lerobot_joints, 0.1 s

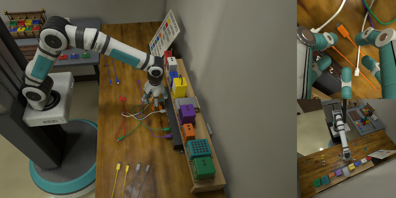R joints 7 27 91 4 62 -102, 628 -56 74, 0 7 -100, -5 100 7, 51, tips 0 -34 147, 32 -10 147, 20 27 147, -20 27 146, -32 -10 147. Torso joints 470. Base. Camera 509 -710 906, 9 62 -78, 99 -13 1
{"j1.pos": 7.3, "j2.pos": 27.4, "j3.pos": 90.9, "j4.pos": 4.2, "j5.pos": 62.3, "j6.pos": -102.2, "grip.pos": 33, "thumb_x.pos": 0.0, "thumb_y.pos": -33.8, "thumb_z.pos": 146.5, "index_x.pos": 32.2, "index_y.pos": -10.3, "index_z.pos": 146.8, "middle_x.pos": 19.5, "middle_y.pos": 27.2, "middle_z.pos": 146.9, "ring_x.pos": -19.9, "ring_y.pos": 27.3, "ring_z.pos": 146.3, "little_x.pos": -32.3, "little_y.pos": -10.4, "little_z.pos": 146.7, "t1.pos": 470.5, "forward.pos": 0.0, "left.pos": 0.0, "turn_left.pos": 0.0}

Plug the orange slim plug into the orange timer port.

{"j1.pos": 7.2, "j2.pos": 28.1, "j3.pos": 91.0, "j4.pos": 3.6, "j5.pos": 62.1, "j6.pos": -102.3, "grip.pos": 29, "thumb_x.pos": 0.0, "thumb_y.pos": -29.8, "thumb_z.pos": 146.5, "index_x.pos": 27.2, "index_y.pos": -9.3, "index_z.pos": 146.8, "middle_x.pos": 16.5, "middle_y.pos": 23.2, "middle_z.pos": 146.9, "ring_x.pos": -17.9, "ring_y.pos": 24.3, "ring_z.pos": 146.3, "little_x.pos": -28.3, "little_y.pos": -9.4, "little_z.pos": 146.7, "t1.pos": 470.4, "forward.pos": 0.0, "left.pos": 0.0, "turn_left.pos": 0.0}
